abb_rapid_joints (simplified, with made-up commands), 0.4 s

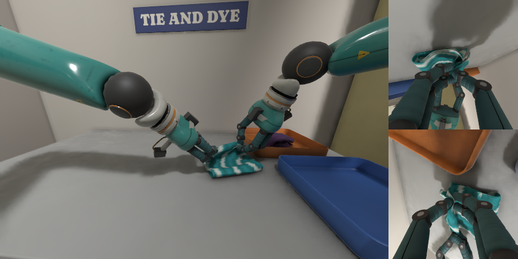R joints 94 61 -80 105 -110 52 45, 571 -100 48, 38 30 -88, -79 -38 -47, 0, tips 0 -9 147, 12 6 147, -12 6 148. L joints 93 57 -89 118 -152 37 132, 521 0 49, 51 -58 -64, 85 42 31, 0, tips 0 4 146, 12 -7 148, -12 1 145. Torso joints 428. Base. Head 6 17. Camera 195 9 208, 95 10 -29, 10 -99 0
T_ROB_R: MoveAbsJ [94.4,60.6,-80.3,104.7,-110.5,52.3,45.2], v10, fine, tool0;
T_ROB_R: g_MoveTo 0.0;
T_ROB_R: Set_thumb [0.0,-9.3,146.5];
T_ROB_R: Set_index [11.5,6.4,147.0];
T_ROB_R: Set_middle [-11.5,6.0,148.2];
T_ROB_L: MoveAbsJ [92.5,57.2,-88.9,117.7,-152.3,36.8,132.1], v10, fine, tool0;
T_ROB_L: g_MoveTo 0.0;
T_ROB_L: Set_thumb [0.0,4.4,145.6];
T_ROB_L: Set_index [11.5,-6.6,147.9];
T_ROB_L: Set_middle [-11.5,0.8,145.3];
Set_torso [428.0];
Set_base [0.0,0.0,0.0];
Set_head [5.8,17.1];

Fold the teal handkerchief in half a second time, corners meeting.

T_ROB_R: MoveAbsJ [95.2,59.4,-80.6,102.1,-106.0,54.8,42.6], v30, fine, tool0;
T_ROB_R: Set_thumb [0.0,6.9,138.9];
T_ROB_R: Set_index [11.5,-4.9,141.9];
T_ROB_R: Set_middle [-11.5,-8.3,141.9];
T_ROB_L: MoveAbsJ [90.9,57.1,-88.1,117.3,-152.7,35.4,131.8], v20, fine, tool0;
T_ROB_L: Set_thumb [0.0,-9.4,138.3];
T_ROB_L: Set_index [11.5,7.3,141.7];
T_ROB_L: Set_middle [-11.5,7.5,142.1];
Set_base [0.1,0.0,0.0];
